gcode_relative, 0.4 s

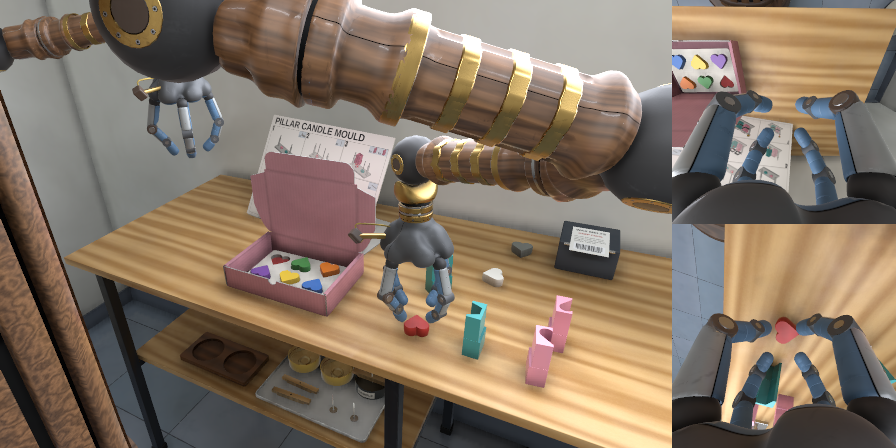R 452 -352 862, -7 -7 -99, 90 -44 -3, 56, tips 0 -38 179, 38 0 179, 0 38 179, -38 0 179. L 513 232 1084, -1 0 -100, -72 69 1, 53, tips 0 36 179, 36 0 179, 0 -36 178, -37 0 179. Base. Camera -242 -589 1425, 76 44 -47, 48 -87 -4

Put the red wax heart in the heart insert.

T1 G91 G1 X-3.4 Y-1.9 Z-30.7 A0.0 B0.2 C0.0 S55.7
T2 G91 G1 X0.0 Y0.0 Z0.0 A0.0 B0.0 C0.0 S53.6
